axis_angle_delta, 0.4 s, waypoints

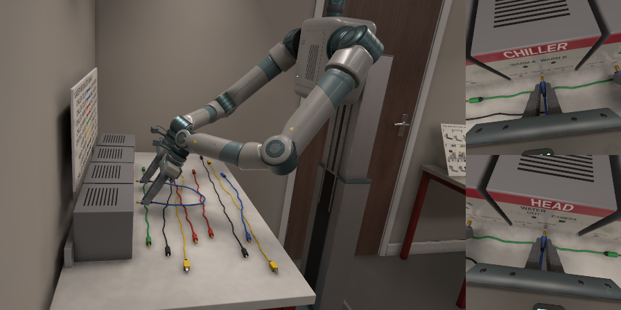R 707 -105 45, 50 0 -87, 0 -100 0, 14. L 706 95 45, 50 0 -87, 1 -100 0, 14. Base. Camera 754 1286 598, -26 -92 -29, -96 24 11

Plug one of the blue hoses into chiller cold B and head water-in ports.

right position: 0.4 0.0 -0.1; rotation: 0.84 0.00 0.55 0.2; gripper: 0.0
left position: 0.4 0.0 -0.1; gripper: 0.0
base: 0.0 0.0 0.0
